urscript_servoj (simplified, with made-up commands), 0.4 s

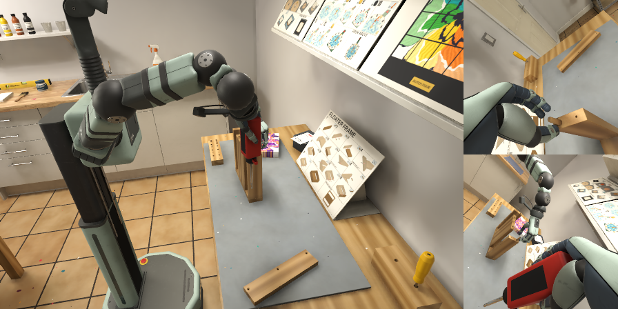R joints 146 38 27 52 56 -88 -127, 513 -353 473, 4 14 -99, 34 93 15, 25, tips -17 18 97, 17 51 103, 6 61 105, -12 60 102. L joints 106 7 81 65 52 -14 -79, 585 -68 274, 0 0 -100, -54 84 0, 21, tips 13 -23 105, 20 -56 106, 6 -56 105, -8 -34 55. Torso joints 835. Base. Camera 447 -993 816, 4 85 -53, 99 -8 -7
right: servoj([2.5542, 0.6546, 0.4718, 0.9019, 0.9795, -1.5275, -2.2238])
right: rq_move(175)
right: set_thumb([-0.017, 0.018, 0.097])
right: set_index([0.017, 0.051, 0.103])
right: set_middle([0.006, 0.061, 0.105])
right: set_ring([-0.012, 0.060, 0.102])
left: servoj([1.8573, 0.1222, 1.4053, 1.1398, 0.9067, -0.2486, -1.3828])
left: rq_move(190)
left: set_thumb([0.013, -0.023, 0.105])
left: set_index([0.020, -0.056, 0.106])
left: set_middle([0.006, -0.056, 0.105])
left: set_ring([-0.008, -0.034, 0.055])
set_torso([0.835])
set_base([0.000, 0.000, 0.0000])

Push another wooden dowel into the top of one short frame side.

right: servoj([2.5566, 0.6512, 0.4694, 0.8993, 0.9784, -1.5308, -2.2221])
right: rq_move(223)
right: set_thumb([0.008, 0.064, 0.079])
right: set_index([0.017, 0.030, 0.092])
right: set_middle([0.005, 0.045, 0.099])
right: set_ring([-0.010, 0.051, 0.099])
left: servoj([1.8748, 0.1544, 1.4424, 1.1575, 0.9522, -0.2546, -1.3992])
left: set_index([0.020, -0.055, 0.106])
